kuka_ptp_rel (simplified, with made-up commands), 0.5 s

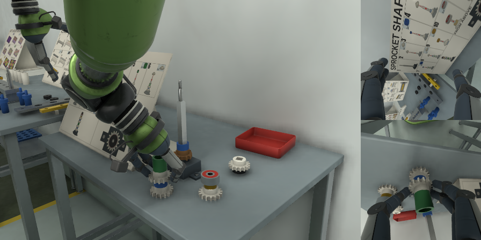R joints -53 -31 98 -39 -86 -14, 267 -168 49, 48 7 -87, 4 99 10, 40, tips 0 -29 146, 12 30 147, -12 26 146. L joints 0 -24 132 0 -104 0, 403 220 263, 69 0 -72, -72 0 -69, 126, tips 0 75 145, 12 -74 147, -12 -74 147. Torso joints 821. Base. Camera -205 -493 350, 82 48 -32, 49 -87 -4

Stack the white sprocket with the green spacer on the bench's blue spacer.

R: PTP_REL {A1 0.11, A2 -0.04, A3 0.04, A4 -0.04, A5 0.06, A6 -0.08}
R: GRIP(46.0)
R: SET_thumb({thumb_x 0.0, thumb_y -6.7, thumb_z 0.3})
R: SET_index({index_x 0.0, index_y 8.9, index_z 1.2})
R: SET_middle({middle_x 0.0, middle_y 2.7, middle_z 0.0})
